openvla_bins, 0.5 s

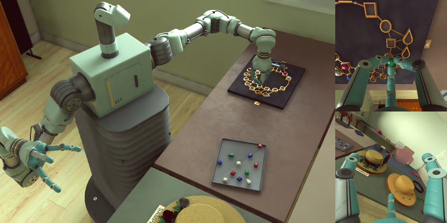R -334 172 1207, 90 31 -31, -44 59 -68, 142, tips 0 -82 147, 71 41 147, -71 41 147. L 443 -145 1837, 5 73 68, -2 68 -73, 13, tips 0 15 146, 12 -7 146, -12 -7 146. Base. Camera 1222, -6 -73 -68

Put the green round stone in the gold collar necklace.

128 128 128 128 128 128 255 128 128 128 128 128 128 128 128 128 128 129 130 128 128 128 0 128 128 128 128 128 128 127 128 129 128 128 128
